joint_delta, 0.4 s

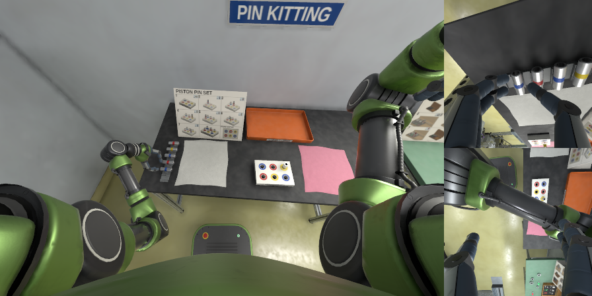R joints 29 84 123 20 115 -14, 235 -343 1501, 0 0 -100, 100 0 0, 126, tips 0 -75 146, 12 74 147, -12 74 147. L joints 33 5 108 43 -96 142, 464 350 925, -9 -29 -95, 93 -38 3, 30, tips 0 24 145, 12 -23 146, -12 -23 147. Torso joints 663. Base. Head 0 57. Camera 104 -1 1655, 54 0 -84, 0 -100 0

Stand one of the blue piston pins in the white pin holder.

L500485470495536472501t500500500i500500500m500500500
